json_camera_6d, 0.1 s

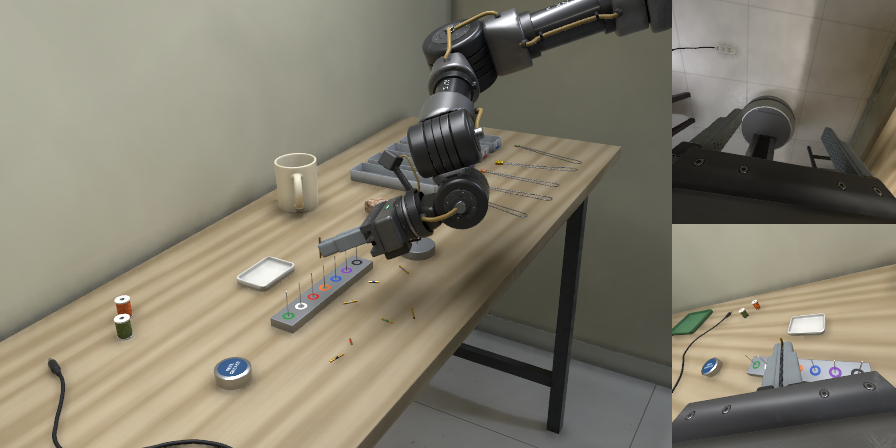R -10 34 1041, -88 34 34, 24 -30 92, 2. L 435 40 652, 5 90 43, -78 -23 58, 110. Camera 562, -5 -90 -43
{"right": {"position": [-0.010, 0.034, 1.041], "rotation": [-0.414, -0.892, -0.181, 0.244, -0.301, 0.922], "gripper": 0.002}, "left": {"position": [0.435, 0.040, 0.652], "rotation": [-0.627, 0.364, -0.688, -0.777, -0.233, 0.585], "gripper": 0.110}}

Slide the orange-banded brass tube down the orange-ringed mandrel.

{"right": {"position": [-0.009, 0.034, 1.044], "rotation": [-0.411, -0.855, -0.316, 0.187, -0.418, 0.889], "gripper": 0.000}, "left": {"position": [0.436, 0.040, 0.652], "rotation": [-0.627, 0.364, -0.689, -0.777, -0.233, 0.584], "gripper": 0.110}}
